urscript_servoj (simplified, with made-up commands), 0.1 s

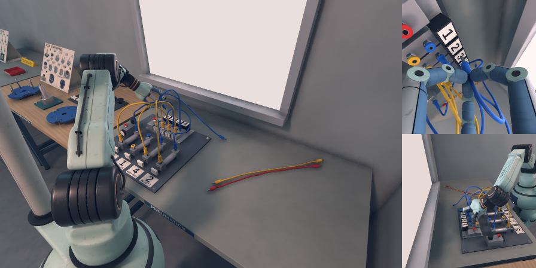R joints -47 56 57 128 -77 -59, 561 347 155, 47 -55 -69, 38 -58 72, 5, tips 0 -11 130, 10 5 133, -9 3 132. Torso joints 303. Base. Camera -118 -371 693, 65 46 -60, 57 -82 -1
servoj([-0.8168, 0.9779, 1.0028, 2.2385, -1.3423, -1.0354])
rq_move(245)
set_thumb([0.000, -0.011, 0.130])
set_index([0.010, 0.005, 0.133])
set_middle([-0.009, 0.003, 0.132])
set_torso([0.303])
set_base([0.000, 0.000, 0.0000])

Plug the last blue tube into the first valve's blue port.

servoj([-0.8233, 1.0251, 0.9941, 2.2382, -1.3414, -1.0391])
rq_move(255)
set_thumb([0.000, -0.008, 0.129])
set_index([0.000, 0.001, 0.127])
set_middle([-0.001, 0.000, 0.127])
set_base([0.000, 0.000, 0.0001])
